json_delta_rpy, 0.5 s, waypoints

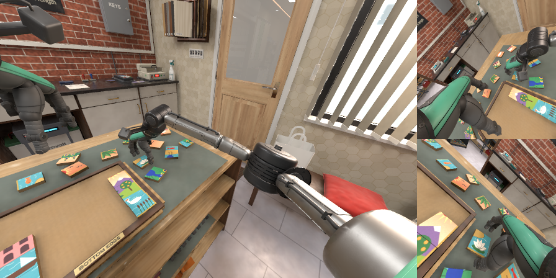R 661 30 44, -1 1 -100, 79 61 0, 73, tips 15 3 124, 24 91 125, 6 91 125, -10 40 66, -21 39 59. L 513 156 250, -1 0 -100, -100 -1 1, 91, tips 15 7 124, 24 -97 127, 7 -102 125, -10 -40 66, -21 -39 60. Base. Camera 176 -33 405, 78 -34 -52, -36 -93 7

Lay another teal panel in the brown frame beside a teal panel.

{"right": {"position": {"x": -1.6, "y": 2.3, "z": -15.9}, "rotation": {"roll": -0.5, "pitch": 0.2, "yaw": 0.5}, "grip": 0.68, "thumb": {"thumb_x": 0.0, "thumb_y": 5.7, "thumb_z": 0.0}, "index": {"index_x": 0.0, "index_y": -3.7, "index_z": 0.0}, "middle": {"middle_x": 0.0, "middle_y": -3.6, "middle_z": 0.0}, "ring": {"ring_x": 0.0, "ring_y": 0.0, "ring_z": -1.4}, "little": {"little_x": 0.7, "little_y": 0.1, "little_z": -0.8}}, "left": {"position": {"x": 0.0, "y": -0.3, "z": 0.0}, "grip": 0.96, "thumb": {"thumb_x": -0.7, "thumb_y": -0.7, "thumb_z": 0.0}, "index": {"index_x": -0.3, "index_y": -5.1, "index_z": -1.5}, "middle": {"middle_x": -0.8, "middle_y": 0.2, "middle_z": 0.0}, "ring": {"ring_x": 0.0, "ring_y": 0.3, "ring_z": 0.2}, "little": {"little_x": 0.2, "little_y": 0.0, "little_z": 0.1}}}
